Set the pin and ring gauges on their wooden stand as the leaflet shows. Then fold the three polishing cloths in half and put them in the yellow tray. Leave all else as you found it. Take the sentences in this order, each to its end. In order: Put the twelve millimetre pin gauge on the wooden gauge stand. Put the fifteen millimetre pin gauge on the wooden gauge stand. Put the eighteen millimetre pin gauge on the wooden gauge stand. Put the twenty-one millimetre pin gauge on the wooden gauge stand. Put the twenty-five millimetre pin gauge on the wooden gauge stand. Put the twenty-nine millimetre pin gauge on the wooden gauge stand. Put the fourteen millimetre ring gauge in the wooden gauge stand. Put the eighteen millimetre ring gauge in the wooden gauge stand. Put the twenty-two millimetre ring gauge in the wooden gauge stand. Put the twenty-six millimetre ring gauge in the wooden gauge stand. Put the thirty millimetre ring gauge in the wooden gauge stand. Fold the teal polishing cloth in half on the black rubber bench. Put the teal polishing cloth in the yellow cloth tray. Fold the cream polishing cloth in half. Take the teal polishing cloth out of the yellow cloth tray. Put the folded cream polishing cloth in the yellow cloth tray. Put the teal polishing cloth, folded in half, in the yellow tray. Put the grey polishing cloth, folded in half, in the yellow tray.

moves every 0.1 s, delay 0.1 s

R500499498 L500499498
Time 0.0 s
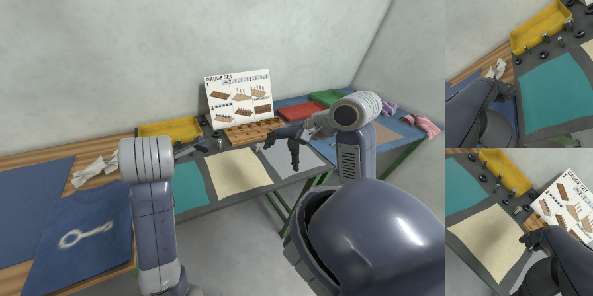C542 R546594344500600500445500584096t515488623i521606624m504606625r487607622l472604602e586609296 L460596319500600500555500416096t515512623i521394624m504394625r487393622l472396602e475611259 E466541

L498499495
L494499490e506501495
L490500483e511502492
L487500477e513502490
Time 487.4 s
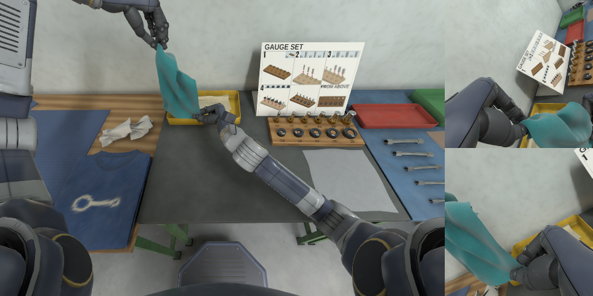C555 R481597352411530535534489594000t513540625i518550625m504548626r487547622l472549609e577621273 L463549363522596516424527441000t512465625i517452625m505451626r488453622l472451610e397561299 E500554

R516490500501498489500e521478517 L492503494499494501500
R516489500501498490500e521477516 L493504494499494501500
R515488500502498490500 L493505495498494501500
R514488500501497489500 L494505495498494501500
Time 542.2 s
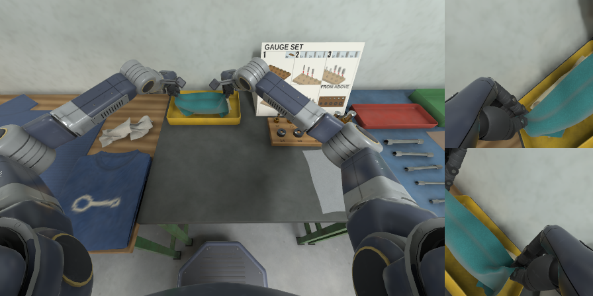C555 R505609394492597523469475592000t513539625i517549625m504550627r487547622l472549609e577583307 L455609394504597525485525404000t516453624i523446627m504452625r488453622l472451610e396571297 E500554

hold
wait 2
R501495500501500500500 L500496500501500500500
R501491502502500500500 L499491502502500500500
R501486504503500501500 L499486504503500500500
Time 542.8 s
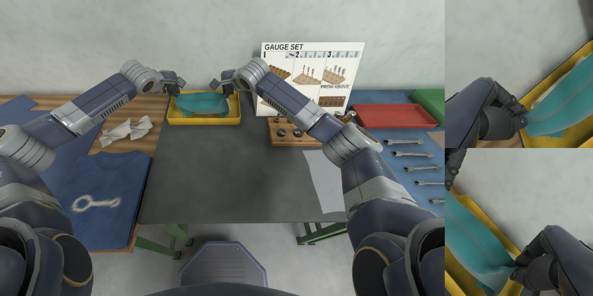C555 R506609394492597524469475592000t513539625i517549625m504550627r487547622l472549609e577583307 L455609394504597525485525404000t516453624i523446627m504452625r488453622l472451610e396571297 E500554

R500483505504500502500 L500483505504500500500
R501481505504500502500e501492503 L500481505505500500500
R501479505505500501500 L500479506505500499500e500492502
R501478506505500501500 L500479506505500499500
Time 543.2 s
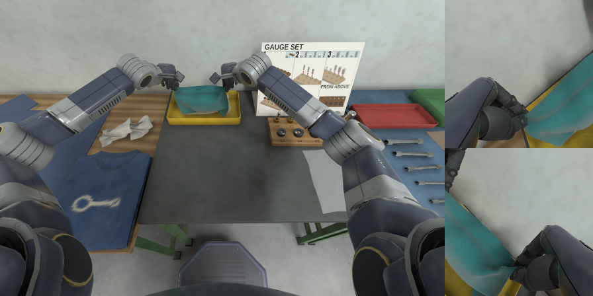C555 R505602396490595528469470590000t513539625i517549625m504550627r487547622l472549609e577581308 L455602397504595530485530406000t516453624i523446627m504452625r488453622l472451610e396570297 E500554

R501479506505500502500 L500479506505500500500
R501479507505500502500 L500479506505500500500
R501479507505500502500 L500480507505500499500
R501480508505500502500 L500480508506500499500
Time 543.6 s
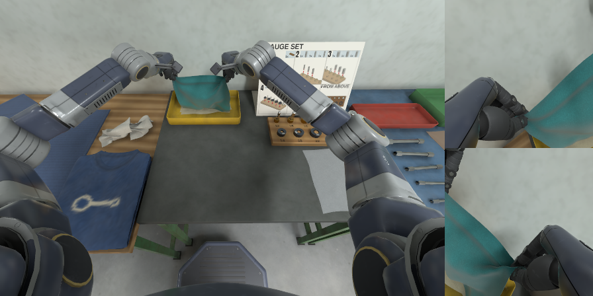C555 R506593400488593535470463588000t513539625i517549625m504550627r487547622l472549609e577578309 L455593400505593537486537408000t516453624i523446627m504452625r488453622l472451610e396567298 E500554

R501481509505500502500 L500480509506500499500
R501481509505500502500 L500481509505500500500e504492505
R501481510505501502500e497491503 L500482510505500500500
R502482511505501501500 L500482511505500499500
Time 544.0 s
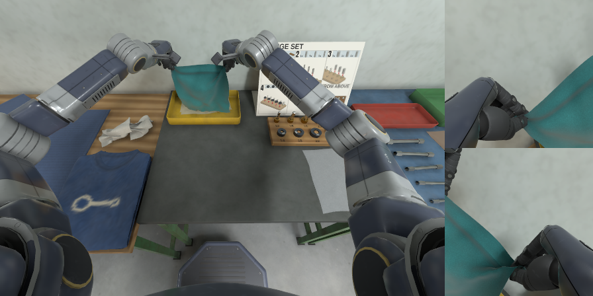C555 R506585404485590541471456585000t513538626i517549625m504549627r487547622l472549609e577576310 L455585405507590543486544411000t516453624i523446627m504452625r488453622l472451610e397564299 E500554

R501483512505501501500 L500483512505500499500
R501484513505501502500 L500484513506500500500
R501484514506501502500 L500484513506500500500
R501485514506501502500 L500485514506500499500
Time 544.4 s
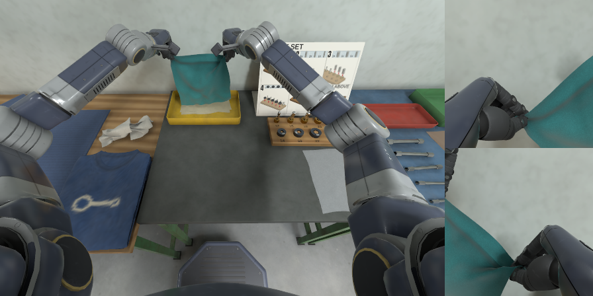C555 R506579410484587547473450582000t513538626i517549625m504549627r487547622l472549609e575573311 L455579410507586550487550415000t516453624i523446627m504452625r488453622l472451610e399563301 E500554

R501486514505501502500 L500486514505500499500
R501487515505502502500 L500488515505500499500
R501489516506502502500 L500490516506500499500
R501492517506502501500 L500492517506500499500
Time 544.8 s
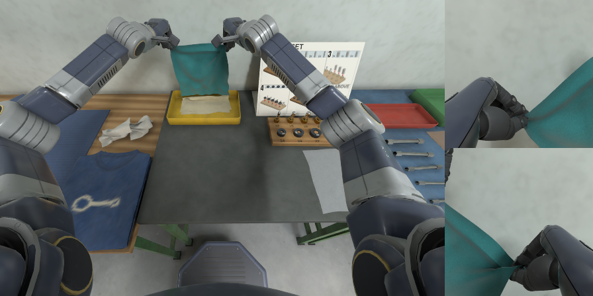C555 R506573417483582554476443579000t513538626i517549625m504549627r487547622l472549609e571571312 L455573417509582556487557419000t516453624i523446627m504452625r488453622l472451610e403562304 E500554

R501494518505502501500 L500494518506500500500
R501496518506502502500 L500496518506500500500e513498509
R502497518506502502500 L500498518506500499500
R501499519506502502500 L500498519506500499500
